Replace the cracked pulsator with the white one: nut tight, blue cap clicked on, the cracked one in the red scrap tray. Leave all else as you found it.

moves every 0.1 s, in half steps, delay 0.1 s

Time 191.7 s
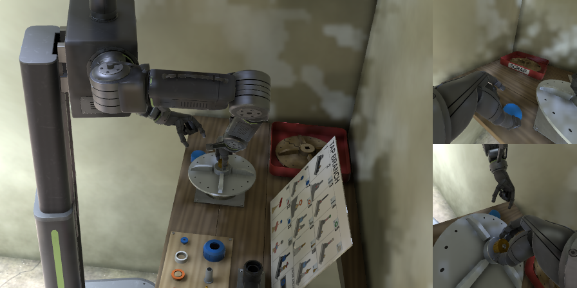C536 R523795628500600503459497591030t514515605i520557605m505559605r492534553l482533548e531693563 L502803665555567450432501427043t513499605i513423606m505464562r491466555l482467550e394750693

R503500488494414499500i500496500m500496500r500500502e498526524
R504502493494480499500m500495500e501522488 Le501502504
R503500497496552499500t499505499i500498499m499500500e502504464
R500500498498602500500t500509498i499495498m500498499r500500498l500500498
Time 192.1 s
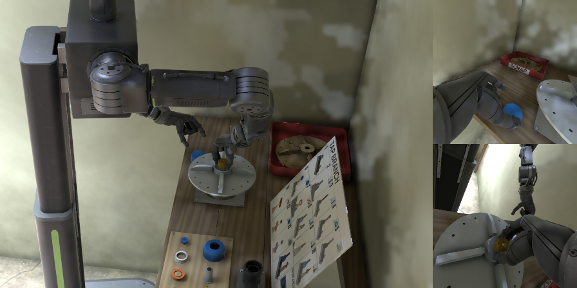C536 R523796627500600500436500577025t513518605i520555606m505556606r492534555l482533550e531695564 L501803665555567450432500427043t513499605i513423606m505464562r491466555l482467550e394751693

R499500498500632500500t501513497i499493498m500496498l501500498
R500498500502644500500m500495498r500500497
R500498500502646500500t502512497m500495498l501501498e499518469
R500498500502646499500r500500498l501500498e495566450
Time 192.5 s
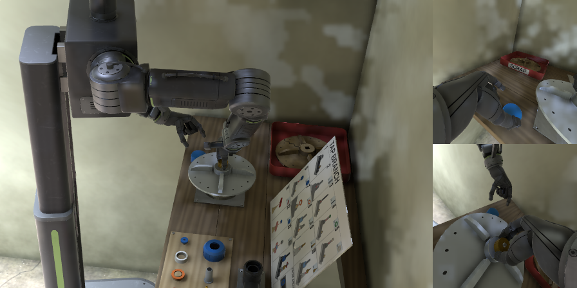C536 R523796627499600501508499600022t512519604i520553605m505555605r492534553l483533548e531693559 L502803665555567450432501427043t513499605i513423606m505464562r491466555l482467550e394750693

R499500498498646500500t503513497r500500498e485618439
R499500494496646501500i499496499r500500498l500500498
R497500493496648501500
R497500495498638500500t502510498i499496499m500497499r500500498e483590547
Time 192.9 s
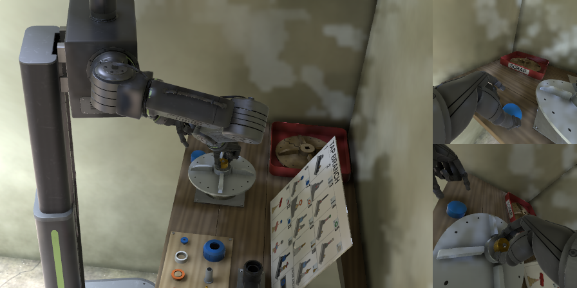C536 R524796627499600501579500562022t513520604i521554605m506556605r492534551l482533546e529712552 L502803665555567450432501427043t513499605i513423606m505464562r491466555l482467550e394750693

R497500497499586498500t500503500i499498500m500498500r500500501l501500500
R496498499500520498500t499498500i500499500m500499500l500500501e503496523
R496500499500448500500t499497500i500499499m500500499
R497500497500398500500t500497500i500500499m500501499l500500501e507454444
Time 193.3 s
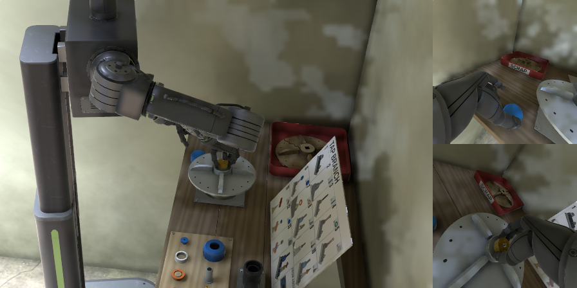C536 R524796627500600500592500538025t512518604i521555606m506557605r492534551l482533546e528715557 L502803665555567449432500427043t513499605i513423606m505464562r491466555l482467550e394750693

R497500495500368500500t500497500i500501500m500502500e502454429
R497498495502356500500i500502500m500503500e503444441
R496496499502352500500t500499500
R496498501504352501500m500501500
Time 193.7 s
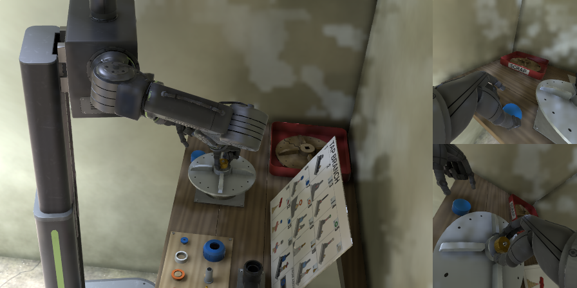C536 R523796627500600499541501591031t512516604i521558605m506560604r492534552l482533547e529706548 L501803665555567450432501427043t513499605i513423606m505464562r491466555l482467550e394750693

R500496502504352501500t500501500
R502494500504352501500t501504500i499497500m500499501r500500504l500500503e507420610
R502494499502352500500t501506500i499495500m500496501e501462595
R500496492498360500500t501501500l500500503e499506566
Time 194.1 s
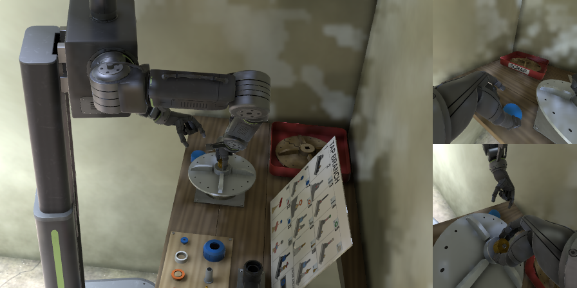C536 R523796628500600503460497592029t514515605i520555605m506559605r492534554l482533549e531693563 L502803665555567450432501427043t513499605i513423606m505464562r491466555l482467550e394750693

R501500488494412499500m500495500e500520527
R502502490494478499500t498504499m499499499e500522492
R501502494496552499500t499508499i500496499m499498499r500500499l500500499e502510455
R500500498500602500500t500512498i499494498m499496498r500500497l500500498
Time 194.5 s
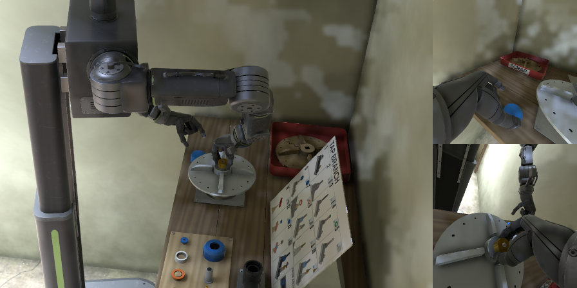C536 R523796627500600499436500577024t512519604i520555606m505556605r492534555l482533550e531695564 L501803665555567449432500427043t513499605i513423606m505464562r491466555l482467550e394750693

R500498500502632500500t501512498i499493498m500495498l501500498
R500498500502644500500t502512498i499492498m500494498l501500498
R502498500502646500500r500500498l501500498e499520471
R500498500500646500500t503512497r500500498e494570445
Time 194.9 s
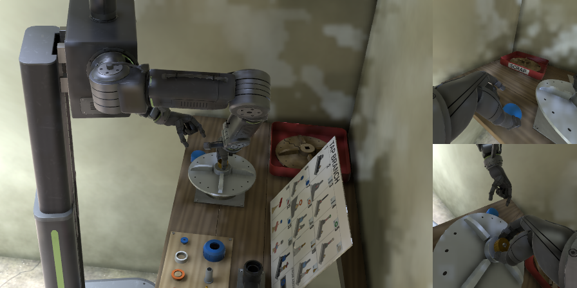C536 R523796627499600501508499600022t512519605i521553605m505555605r492534552l483533547e531693559 L502803665555567450432501427043t513499605i513423606m505464562r491466555l482467550e394750693

R499500498498646500500i498494498m500496499r500500498l500500498e482630428
R497500493496646501500
R498500491496646501500t503515497i499496499m500498500r500500498l500500498e473630500
R497500493498636500500t502511498i499496499e485578554
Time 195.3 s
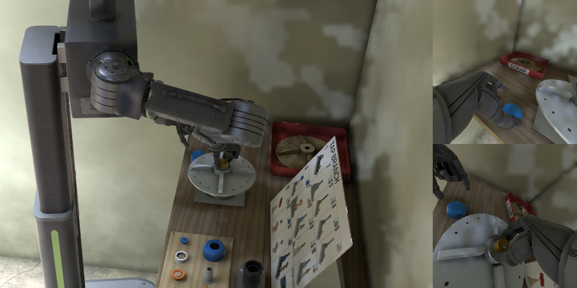C536 R524796627499600501579500561022t513520604i520554606m505555605r492533550l482533545e528713551 L502803665555567450432501427043t513499605i513423606m505464562r491466555l482467550e394750693

R497500497499586498500t500502499i500497499m500498499r500501500l501500500e497530557
R496500499499520498500t499497500i499498499m500499499r500500501l500500501
R497500497500448500500t499496500i499499499m500500499
R497500497500398500500t499496501i499500500m500501500e507454444
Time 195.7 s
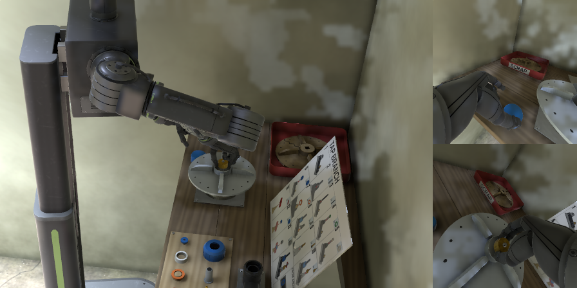C536 R524796627500600500593500538025t512518604i520555605m505556605r492533550l482533545e528715557 L502803666555567449432500427043t513499605i513423606m505464562r491466555l482467550e394750693

R497500495500368500500t500496500i500501500m500502500e503452427
R497500497500354500500t500497500i500501500m500503500e501450441
R496498501502350500500t500499500i500501499
R496498501504350501500t500501500
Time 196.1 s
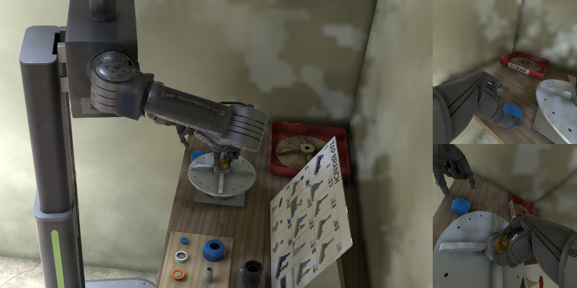C536 R523796627500600499541501591032t512514604i520558605m505560605r492533551l482533546e529706548 L501803665555567450432501427043t513499605i513423606m505464562r491466555l482467550e394750693

R500498502504352501500t500501500i500499499
R502494500504356501500t501504500i500499500m500499500r500500505l500500504e509416613
R502494499502354500500t501506500i500497501m500496501e502464597
R499496494498358500500t501503500e500508564
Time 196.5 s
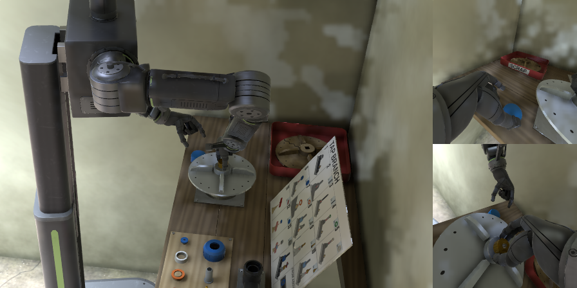C536 R523796628500600502462498592030t513515605i520557605m505558605r492533554l482533549e531693563 L502803665555567450432501427043t513499605i513423606m505464562r491466555l482467550e394750693

R501500488494406499500t500502500i500496500m500495500e498528524 Le501502504
R502502490496470499500t499504499i500499499m500499499e500524490
R501500494498544500500t499509499i500498499m500498499r500501499l500500499e502506464
R499500498500598500500t500512497i499495498m500496498r500500497l500500498
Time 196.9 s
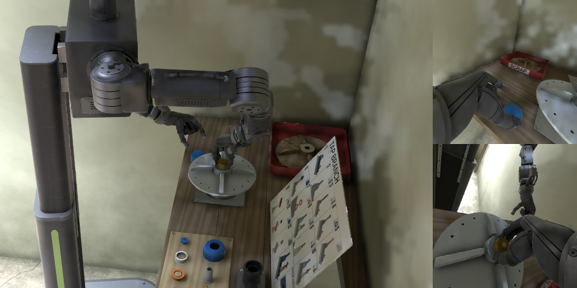C536 R523796627500600500436500576025t513518604i520555605m505556605r492534555l482533549e531696564 L501803665555567450432500427043t513499605i513423606m505464562r491466555l482467550e394750693

R499500498500628500500t501512498i499494499l501500498
R499498498502642500500m500495498l501500498
R500498500500646500500t503512498i499494499m500494498r500500498l501501498e500510473
R498498500500646500500r500500498l500500498e495560458
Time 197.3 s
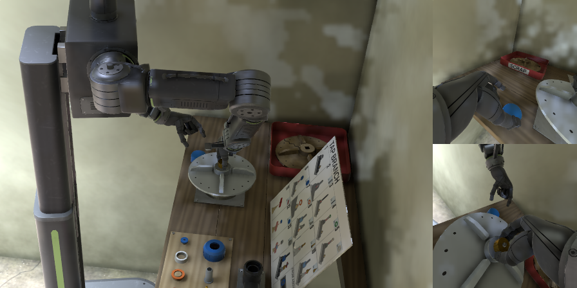C536 R523796627500600501506499600023t511519604i520554605m505555605r492533552l483533547e531694559 L502803665555567450432501427043t513499605i513423606m505464562r491466555l482467550e394750693

R499500498498646500500r500500498l500500498e487610442
R497500493498646501500t504514497i499497499m500496499r500500498l500500498
R497500493498646501500
R497500495498642501500i499496499r499500498l500501498e481594545
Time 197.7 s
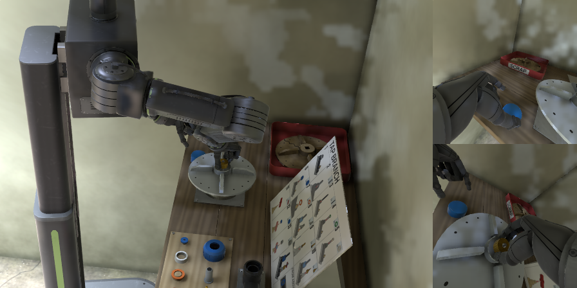C536 R524796627499600501578500563022t512520605i520554605m505555605r492533550l482534545e529711552 L502803665555567450432501427043t513499605i513423606m505464562r491466555l482467550e395750693

R497500497498604500500
R496500499499560498500t502511497i499493498m500494498r500501499e496524544
hold
hold
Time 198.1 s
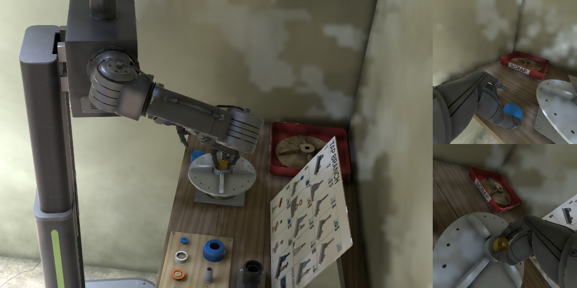C536 R524796627500600500598500522022t513520604i520555605m505555605r492534548l482534543e527718559 L502803665555567450432500427043t513499605i513423606m505464562r491466555l482467550e395750693

R496500499r500501499l500501499
hold
R496500499500492500500t501506499i499496499m500497499
R496500499500478500500t500501500i500499500m500499500r500499501l500499501
